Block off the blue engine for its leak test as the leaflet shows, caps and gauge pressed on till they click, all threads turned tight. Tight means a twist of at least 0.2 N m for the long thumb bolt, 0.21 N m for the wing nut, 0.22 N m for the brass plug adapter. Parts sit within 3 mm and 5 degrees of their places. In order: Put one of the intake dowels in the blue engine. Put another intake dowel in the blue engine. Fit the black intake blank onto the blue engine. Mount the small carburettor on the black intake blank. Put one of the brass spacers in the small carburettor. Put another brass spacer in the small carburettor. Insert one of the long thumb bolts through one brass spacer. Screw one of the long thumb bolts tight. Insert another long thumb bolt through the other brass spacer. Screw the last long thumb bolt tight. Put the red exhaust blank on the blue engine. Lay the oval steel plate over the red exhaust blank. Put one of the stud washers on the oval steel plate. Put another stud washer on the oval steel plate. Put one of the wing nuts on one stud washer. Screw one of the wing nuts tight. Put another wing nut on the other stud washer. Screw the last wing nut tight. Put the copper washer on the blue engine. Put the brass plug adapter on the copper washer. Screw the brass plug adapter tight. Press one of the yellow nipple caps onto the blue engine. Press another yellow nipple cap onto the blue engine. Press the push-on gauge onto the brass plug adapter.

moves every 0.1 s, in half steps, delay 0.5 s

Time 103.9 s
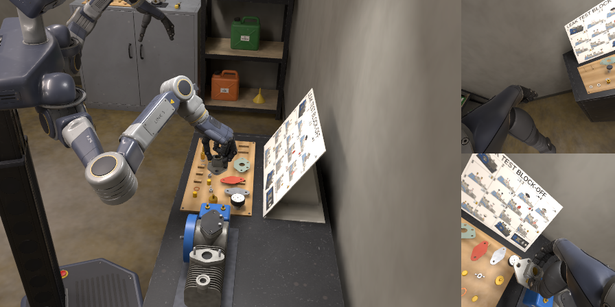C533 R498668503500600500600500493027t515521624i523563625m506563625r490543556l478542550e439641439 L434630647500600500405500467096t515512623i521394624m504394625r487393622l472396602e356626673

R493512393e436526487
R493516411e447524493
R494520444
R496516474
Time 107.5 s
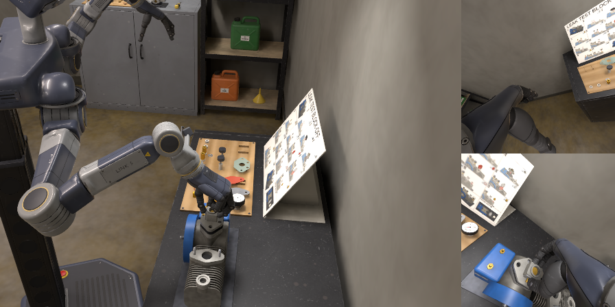C533 R496676457497600501600503492027t516521624i524563625m506563625r490543556l478542550e406654427 L434630647500600500405500467096t515512623i521394624m504394625r487393622l472396602e357626673

hold
hold
hold
R498500500
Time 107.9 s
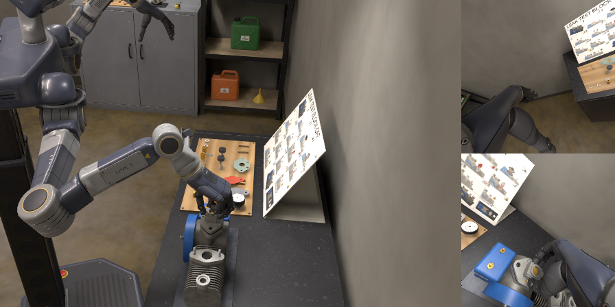C533 R496677457497600501600503492027t515521624i524563625m507563625r490543556l478542550e406655427 L434630647500600500405500467096t515512623i521394624m504394625r487393622l472396602e357626673

hold
hold
R498502500t501509498i499496499m499496499
Rt500499500i500499500m500499500
Rt500498500i500502500m500502500
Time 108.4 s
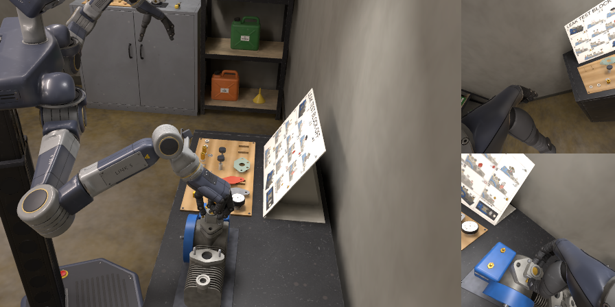C533 R496678457497600501600503492027t515521624i524563625m507563625r490543556l478542550e406655427 L434630647500600500405500467096t515512623i521394624m504394625r487393622l472396602e357626673

Rt500497500i500503500m500503500
Rt500497500i500504500m500504500
Rt500494500i500509500m500510500r500499502l500499501
Rr500496504l501498505
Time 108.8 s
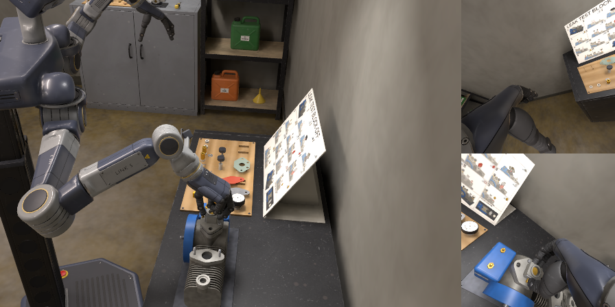C533 R496678457497600501600503492027t515521624i523563625m506563625r490543556l478542550e406655427 L434630647500600500405500467096t515512623i521394624m504394625r487393622l472396602e357626673

Ri500506500r500499505l500499504
Rt500499500r500499503l501498504
Rt500503500r500501504l501499504
Rt500505500l501499504
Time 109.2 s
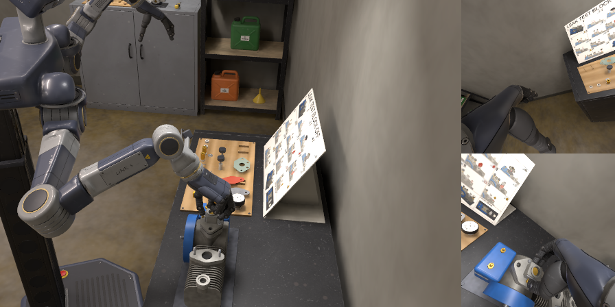C533 R496678457497600501600503492033t515519624i523567625m506567626r490543556l478542551e406656427 L434630647500600500405500467096t515512623i521394624m504394625r487393622l472396602e357626673

Rt500505500r500501503
Rt500504500r500500502
Rt500503500l500500501
Rt500503500r500499501
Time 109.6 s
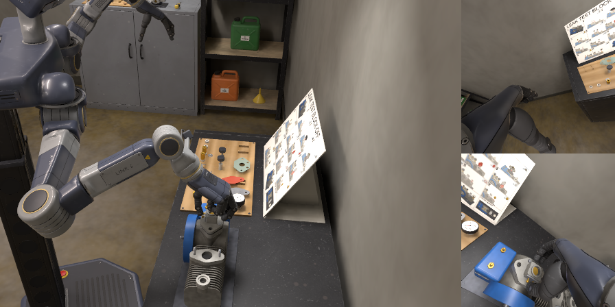C533 R496678457497600501600503492046t515514624i523574625m507575626r490541561l478539556e406656427 L434630647500600500405500467096t515512623i521394624m504394625r487393622l472396602e357626673

R498490500t500506500i500496500m500494500r500499501
R498476498r500499501
R498470500500498500500t500505500i500496500m500494500
R497476505500494498500t500501499i500500501m500499499
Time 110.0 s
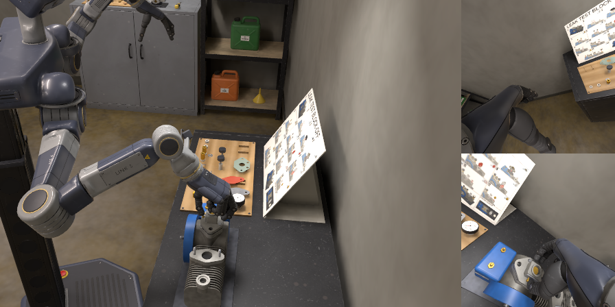C533 R496678457497600501600503492042t515518624i524574625m507575626r490541564l479539559e406656427 L434630647500600500405500467096t515512623i521394624m504394625r487393622l472396602e357626673

R493484526500492498500t500507499i500497500m500497499r500500499l500500499
R491488553500492500500t500502500i500499500m500498500r500500501l500501500
R491494580500492500500t501507499i500496499m500496499r500500499l500501499e531486503
R488504595500492498500t500498501i500499500m500501501r500500501l500500501
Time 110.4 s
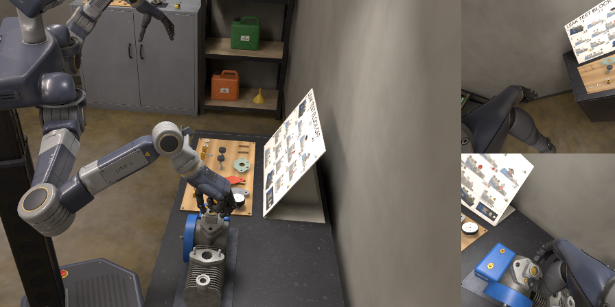C533 R496675457497600501600503492032t515523624i523570625m507569626r490540566l479539560e406654427 L434630647500600500405500467096t515512623i521394624m504394625r487393622l472396602e357626673

R485512601500492500500
R485516601500492500500m500502501
R485516601500494500500t500499500m500501500e557496518
R485518601502494500500e560494524
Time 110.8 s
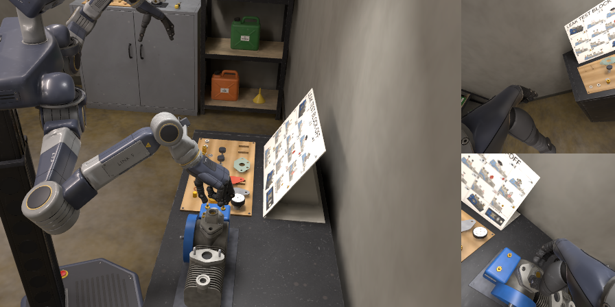C533 R495672465497600500600503498025t515527624i523568625m506566625r490540566l478539559e409653427 L434630647500600500405500467096t515512623i521394624m504394625r487393622l472396602e357626673

R487520599502492498500e564496531
R487524599500492498500e570500538
R487524599500492500500e573500546
R487524601500492500500e575504553
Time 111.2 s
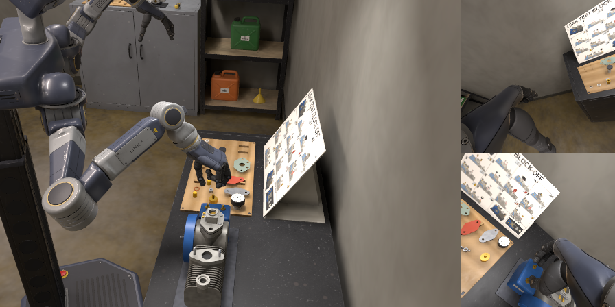C533 R493675487498600500600502504027t515526625i524568625m507567626r490540566l478539560e418652430 L434630647500600500405500467096t515512623i521394624m504394625r487393622l472396602e357626673

R487526599500492500500e572504560
R485528599502492500500e567504565
R484528598502492498500
R486528597500492498500
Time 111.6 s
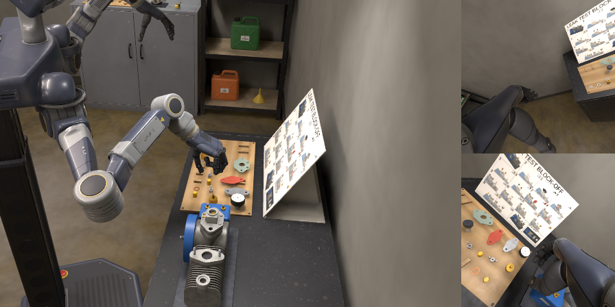C533 R490680509499600500600501509027t515526624i524568625m507568626r490540566l478539560e432651436 L434630647500600500406500467096t515512623i521394624m504394625r487393622l472396602e357626673

R488530597500492500500e553510583
R486532597502492500500e544508582
R486534595502492498500e538508582
R485536593502492498500
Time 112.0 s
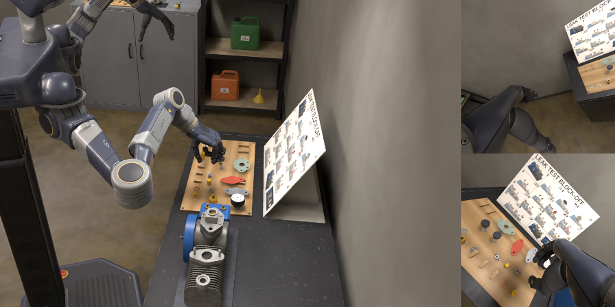C533 R488686531499600500599501515027t515526624i524568625m507568626r490540566l478539560e448652449 L434630647500600500405500467096t515512623i521394624m504394625r487393622l472396602e356626673

R487538593502492500500
R489544590502492500500
R489544572500494498500e509516570
R493534542e505508540
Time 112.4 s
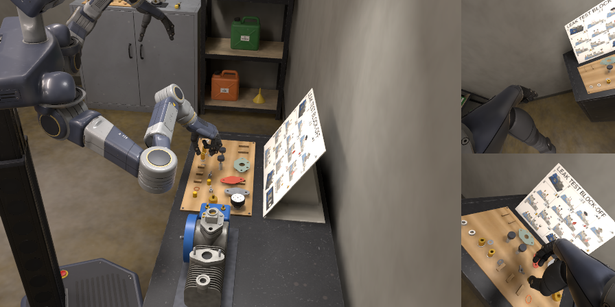C533 R485693553499600500598501521027t515526624i524568625m507568626r490540566l478539560e460653467 L434630647500600500405500467096t515512623i521394624m504394625r487393622l472396602e356626673

R496520517
R498510502502500500500
hold
R499498496
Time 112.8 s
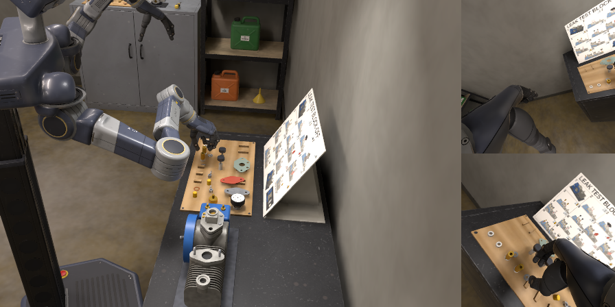C533 R483702573499600500596501527027t515526624i524568625m507568626r490540566l478539560e465658485 L434630647500600500405500467096t515512623i521394624m504394625r487393622l472396602e356626673

hold
hold
hold
hold
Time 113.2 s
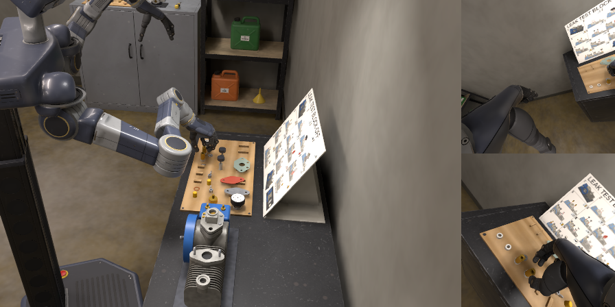C533 R483706577500600500596500527027t515526624i524568625m507568626r490540566l478539560e466659491 L434630647500600500405500467096t515512623i521394624m504394625r487393622l472396602e356626673

R499498496
hold
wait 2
R500518498
R500534498
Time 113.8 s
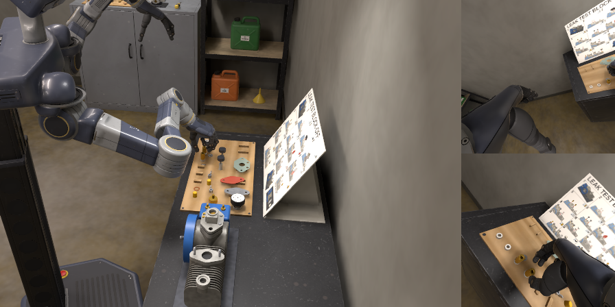C533 R483706577500600500596500527027t515526624i524568625m507568626r490540566l478539560e465659491 L434630647500600500405500467096t515512623i521394624m504394625r487393622l472396602e356626673

R497530497
R500514498
R500506498
hold
hold
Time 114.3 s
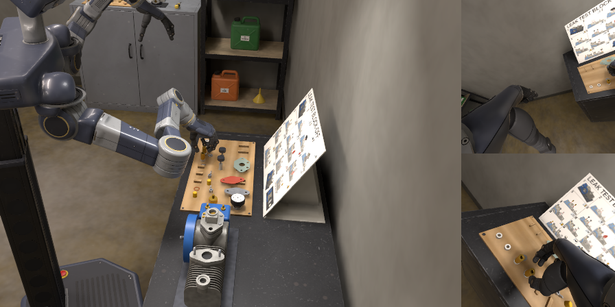C533 R483708577500600500596500527027t515526624i524568625m507568626r490540566l478539560e465660491 L434630647500600500405500467096t515512623i521394624m504394625r487393622l472396602e356626673

R498498498
Rt500504500i500496500m500495500
Rt500505500i500495500
Rt500505500i500495500m500494500
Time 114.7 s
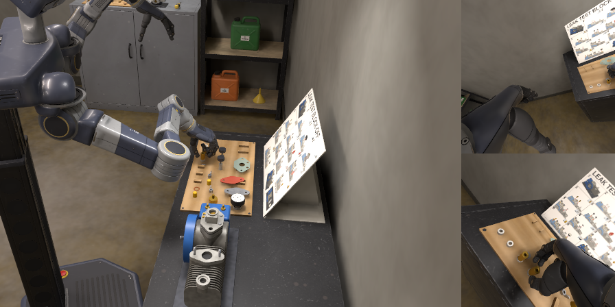C533 R483712577500600500596500527027t515526624i524568625m507568626r490540566l478539560e464662490 L434630647500600500405500467096t515512623i521394624m504394625r487393622l472396602e356626673

Rt500504500i500495500m500494500
Rt500504500i500495500m500494500
Rt500504500i500495500m500494500
Rt499500500i500495500m500494500
Ri500495500m500499499
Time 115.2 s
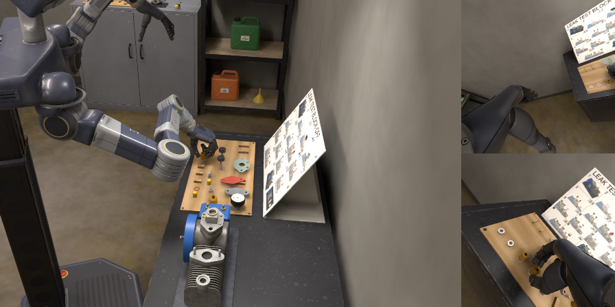C533 R483712577500600500596500527019t515530624i524564625m507564626r490540566l478539560e464662491 L434630647500600500405500467096t515512623i521394624m504394625r487393622l472396602e356626673

Ri500494500
Rt500504499i500499499m500497499
Rt501509498i499498499m499494499r500500498l501500499
Rt501510497i499498498m499494498r500500497l501500497
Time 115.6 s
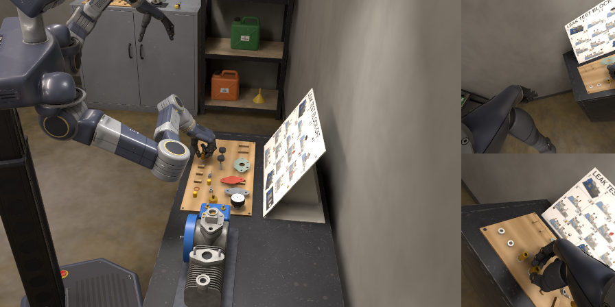C533 R483712577500600500596500527010t515533625i524558626m507558626r490540566l478539560e464662491 L434630647500600500405500467096t515512623i521394624m504394625r487393622l472396602e356626673

Rr500500497
Rt501508498r500500497l501500497
Ri499496499r500500497l501500497
Rr500500497
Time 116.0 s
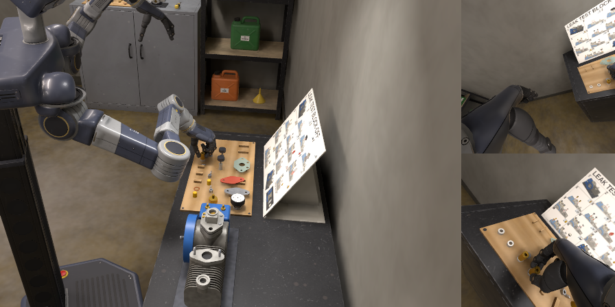C533 R483712577500600500596500527009t515532625i524555626m507556626r490540566l478539560e464662491 L434630647500600500405500467096t515512623i521394624m504394625r487393622l472396602e356626673

hold
Rt500508498r500501498l500501498
R499492496
R499484496
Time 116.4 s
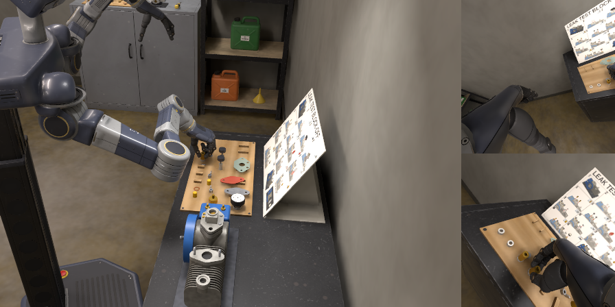C533 R483712577500600500596500527007t515533624i524555625m506555626r490540562l479539556e464662491 L434630647500600500405500467096t515512623i521394624m504394625r487393622l472396602e356626673

R498478498r499501498l500501499
R497472497e506482499
R500464482e505478487
R504458462e501480469
R506452435e495480438
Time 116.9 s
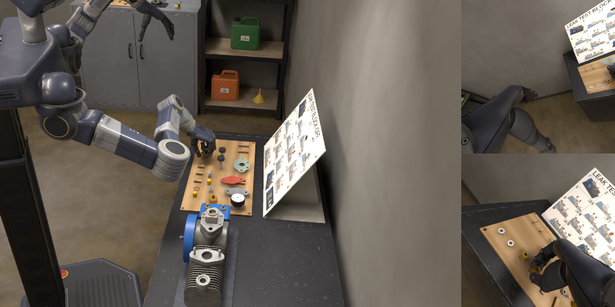C533 R483712577500600500596500527007t515533625i524555626m506555626r491541559l479540553e464662490 L434630647500600500405500467096t515512623i521394624m504394625r487393622l472396602e356626673

R512448412e486478415
R511450397e475482403
R510454396t500509497r500501499e465486403
R510458396500500500500t500510497i499495498l500501499e455486403
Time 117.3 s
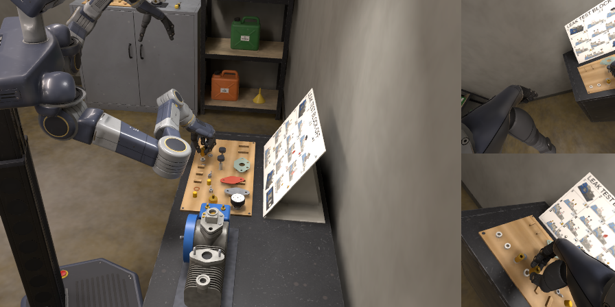C533 R483706575500600500596500527007t515533625i524555626m506555626r490541558l479541552e465659489 L434630648500600500405500467096t515512623i521394624m504394625r487393622l472396602e356626673

R513460397t500511497i499494498e446484403
R512464395t500507498i499495498m500497499r500501499e437488407
R512464395e430492413
R512464393500500498500l500499500e424492422
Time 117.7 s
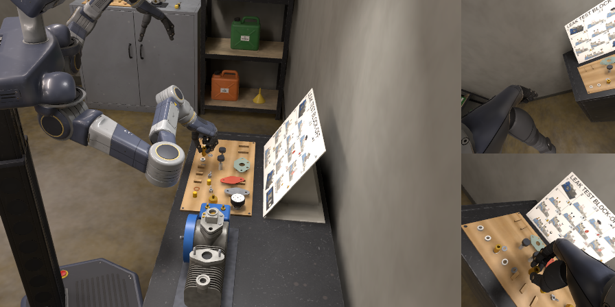C533 R485695558500600500596500527007t515533624i524555626m506555625r490541558l479541552e462655472 L434630647500600500405500467096t515512623i521394624m504394625r487393622l472396602e356626673

R510466394r500500501e420494431
R510468394e418496440
R512470393e420498452
R514472393e424502461
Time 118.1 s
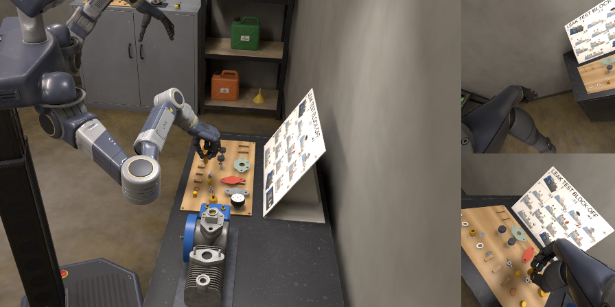C533 R488687536501600501596499527007t515534624i524555626m506555625r490542557l478542552e450652451 L434630647500600500405500467096t515512623i521394624m504394625r487393622l472396602e356626673

R512474393e428504469
R512476393e436506477
R511478391t501509498i498495498m500496499r500500499e443504484
R511484391i498494498e448506487
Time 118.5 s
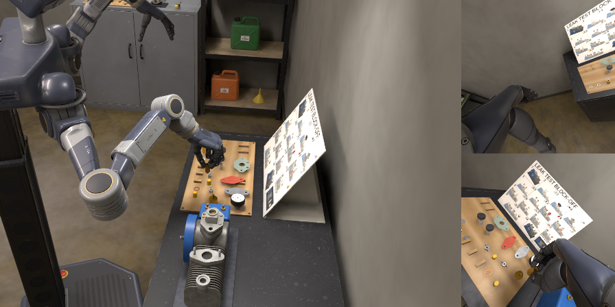C533 R490680513502600501596498527007t514533624i524555625m506555626r490543557l478541552e432651436 L434630647500600500405500467096t515512623i521394624m504394625r487393622l472396602e356626673

R511492397t501511497m500495498l501501500e457508491
R508504425e472510496
R503514458r500501499e481512498
R501510484l500500499
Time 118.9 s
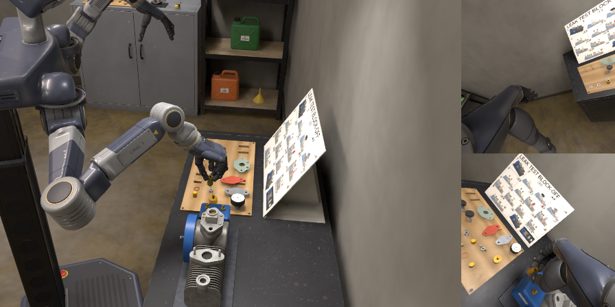C533 R493674489501600501596498527007t514533624i524555625m506555626r490543557l478541552e416652429 L434630647500600500405500467096t515512623i521394624m504394625r487393622l472396602e357626673

Rt501507498i499495498m500497498
R498498500500500498500l500499500
Rr500499501
Rt501508498l501500501
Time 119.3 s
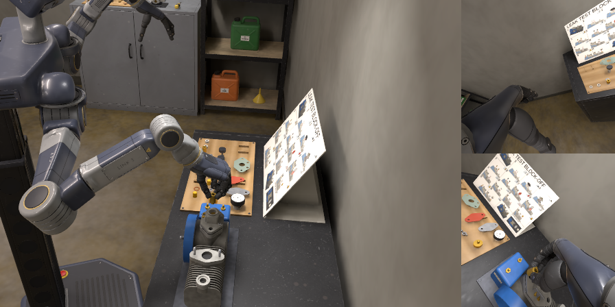C533 R496673468501600501596498527007t514534624i524555626m506555626r490543557l478542551e407653427 L434630647500600500406500467096t515512623i521394624m504394625r487393622l472396602e357626673

hold
hold
R497498503
hold
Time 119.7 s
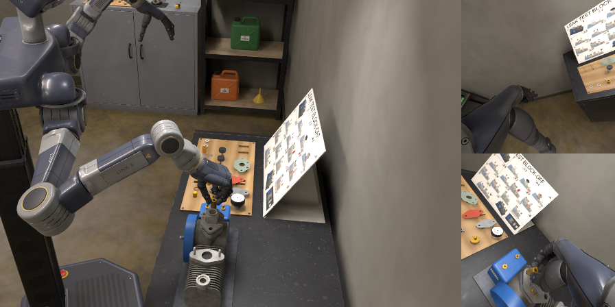C533 R496674466502600500596498527007t514533625i524555625m506555626r490543556l478542551e406654427 L434630647500600500405500467096t515512623i521394624m504394625r487393622l472396602e357626673

R497500503
hold
hold
hold
hold
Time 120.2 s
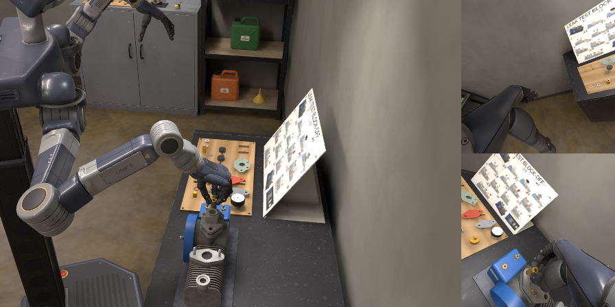C533 R496674466502600501596498527007t514533625i524555625m506555626r490542557l479541552e406654427 L434630647500600500405500467096t515512623i521394624m504394625r487393622l472396602e357626673

R500500498498500500500
hold
hold
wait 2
R496500501
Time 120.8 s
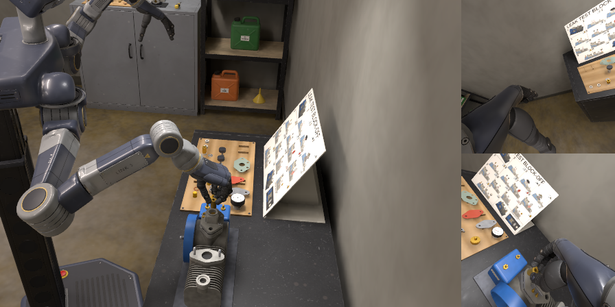C533 R496674466502600501596498527007t514533625i524555625m506555626r490542557l479541552e406654427 L434630647500600500405500467096t515512623i521394624m504394625r487393622l472396602e357626673

R498502502
R498504500
R498504500
hold
R498504500498500500500
R498502500t502509497i499495498
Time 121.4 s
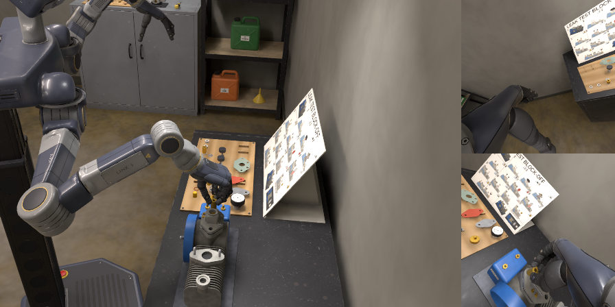C533 R496675466502600500596498527007t514533625i524555625m506555626r490542557l479541552e406654427 L434630647500600500405500467096t515512623i521394624m504394625r487393622l472396602e357626673

Rt502510497i498494498m500496499
Rt502511497r499501499
Rl500500499
Ri499493497
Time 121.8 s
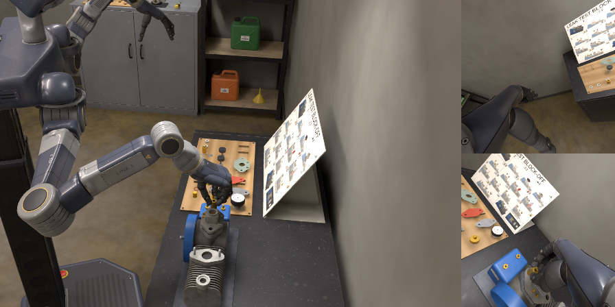C533 R496675466502600500596498527007t514533625i524555625m506555625r490542557l479541552e406655427 L434630647500600500405500467096t515512623i521394624m504394625r487393622l472396602e357626673

Rm500495498r500500499
R496504501
hold
R498502500
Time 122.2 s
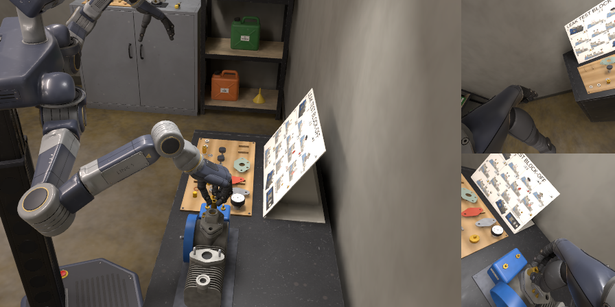C533 R496675466502600499596499527007t515534624i523555625m506555626r490543557l479541552e406655427 L434630647500600500405500467096t515512623i521394624m504394625r487393622l472396602e357626673

hold
hold
hold
R498494500
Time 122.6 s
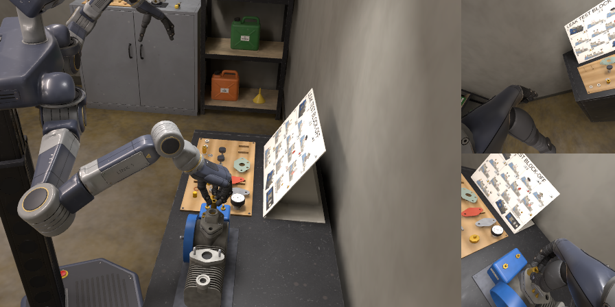C533 R496675466502600499596499527006t515534624i524555625m506555626r490543556l478541551e406655427 L434630647500600500405500467096t515512623i521394624m504394625r487393622l472396602e357626673

R496488501
R496492499500500498500t501509497i498494498m500496498
Rt501508498i498495499m500497499l500500501
R496498499498500498500r500500501
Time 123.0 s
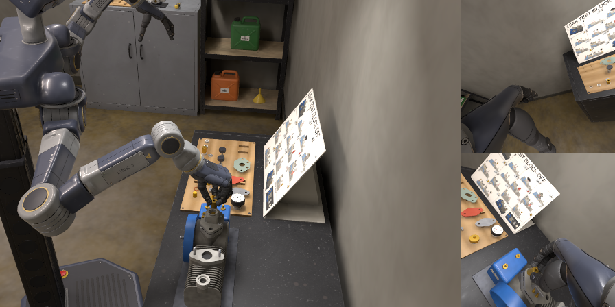C533 R496675466502600499596499527006t515534624i524555625m506555626r490543556l478541551e406655427 L434630647500600500405500467096t515512623i521394624m504394625r487393622l472396602e357626673

hold
hold
hold
R498500500
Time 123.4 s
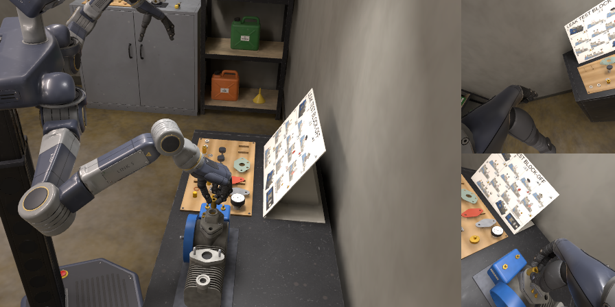C533 R496674466502600499596498527007t515533624i524555625m506555626r490543556l478541551e406654427 L434630647500600500405500467096t515512623i521394624m504394625r487393622l472396602e357626673

R498502500
R498504500502500500500
hold
R498502498
R498502500
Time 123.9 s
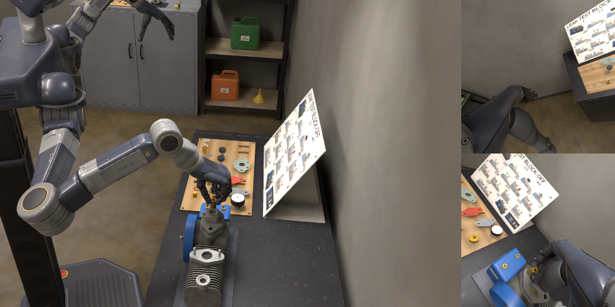C533 R496674466503600498596498527007t515533625i523556626m506555626r490543557l478541551e406654427 L434630647500600500405500467096t515512623i521394624m504394625r487393622l472396602e357626673

R498504500
hold
Rt501509497i499494497m500496498
Rt501510497
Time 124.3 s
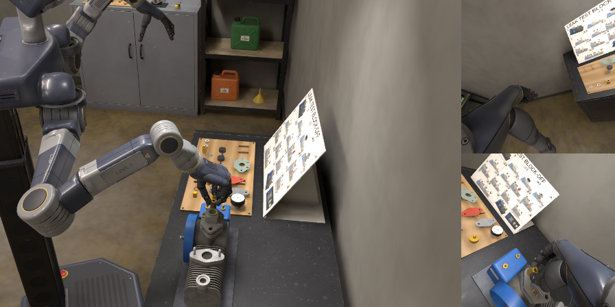C533 R496675466503600498596498527007t515533625i523556626m506555626r490543557l478541551e406655427 L434630647500600500405500467096t515512623i521394624m504394625r487393622l472396602e357626673

Rt501511497i499493497r500500499
hold
hold
Rl500500499
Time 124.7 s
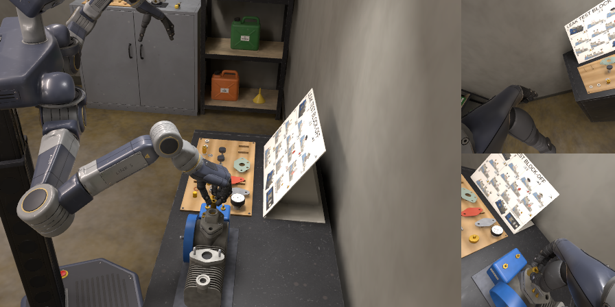C533 R496675466503600498596498527007t515533625i523555626m506555626r490543557l478541551e406655427 L434630647500600500405500467096t515512623i521394624m504394625r487393622l472396602e357626673

R498500500
hold
R498502498
hold
hold
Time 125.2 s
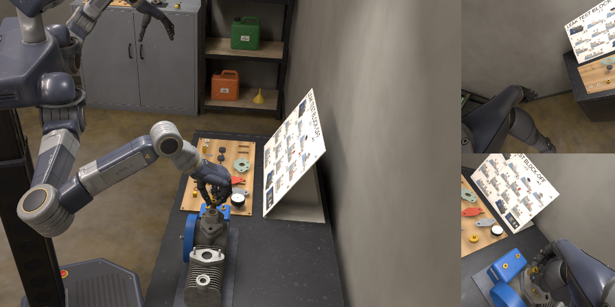C533 R496675466503600498596498527007t515533624i524555625m507555626r490543556l478541551e406655427 L434630647500600500405500467096t515512623i521394624m504394625r487393622l472396602e357626673

hold
hold
hold
R498492500
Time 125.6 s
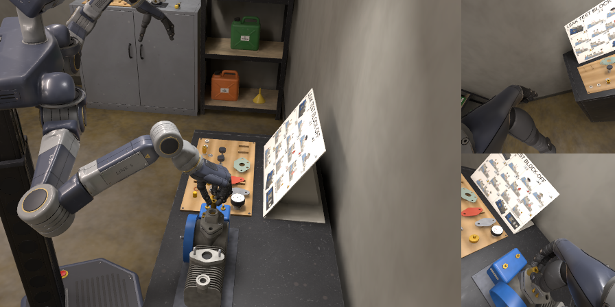C533 R496675466503600498596498527007t515533624i524555625m507555626r490543556l478541551e406655427 L434630647500600500405500467096t515512623i521394624m504394625r487393622l472396602e357626673

R498488500
R498492500500500498500t501509497i498494498
R497498503497500497500t501508498i498495499l501500501
Ri498495498r500500501
R496498501
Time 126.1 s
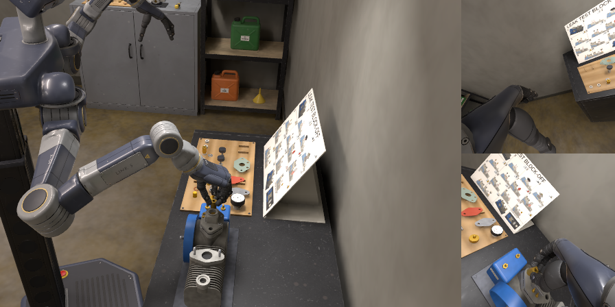C533 R496675466503600498596498527006t515534624i524555625m507555626r490543556l478541551e406655427 L434630647500600500405500467096t515512623i521394624m504394625r487393622l472396602e357626673

Rm500497499
hold
hold
R498500500
